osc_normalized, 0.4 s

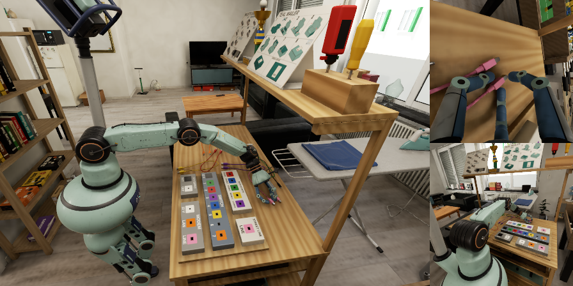R 748 -102 841, 32 -68 -66, -65 -66 38, 29, tips 0 -22 146, 20 11 147, -19 11 146. Base. Camera 353 -772 1580, 14 85 -50, 99 -16 0

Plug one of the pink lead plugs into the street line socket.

[-0.006, -0.003, -0.014, 0.000, 0.000, 0.000, 0.81, 0.000, 0.037, -0.011, -0.046, -0.024, -0.021, 0.038, -0.025, -0.019, 0.000, 0.000, 0.000]
